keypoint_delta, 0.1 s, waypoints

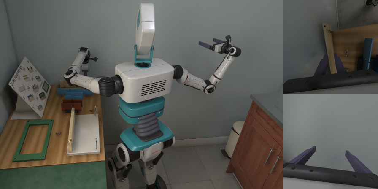R 532 554 1720, -49 7 87, 87 -7 49, 128. L -385 917 1714, -6 96 27, 21 28 -94, 29. Base. Camera 1004, 4 52 85, 100 -7 0

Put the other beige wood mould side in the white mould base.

R500500500 L500520505500500500500500500 B500500500
